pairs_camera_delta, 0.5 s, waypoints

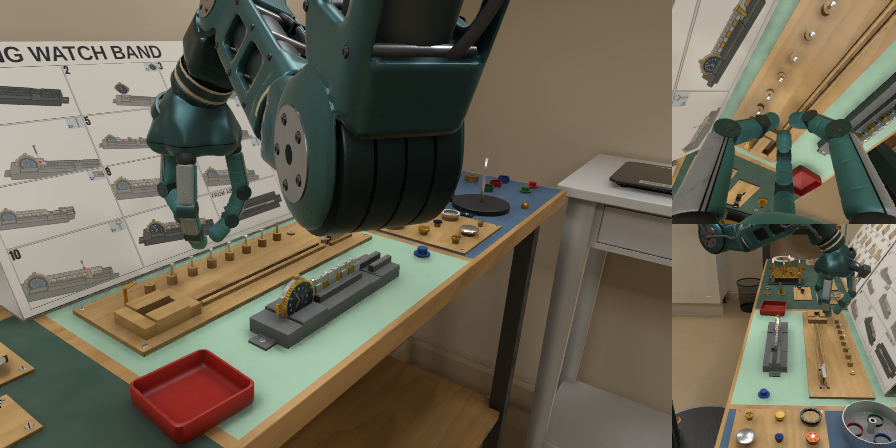R -151 8 607, -2 94 34, 85 20 -48, 14, tips 0 -15 152, 13 8 152, -13 8 152. Base. Camera 295, 3 -94 -35

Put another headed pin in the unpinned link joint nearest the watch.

position x=-39 y=+11 z=+2 rotation rx=+0.3 ry=+4.4 rz=+2.4 thumb thumb_x=+0 thumb_y=+0 thumb_z=+0 index index_x=+0 index_y=+0 index_z=+0 middle middle_x=+0 middle_y=+0 middle_z=+0 | base forward=+0 left=+0 turn_left=+0.0
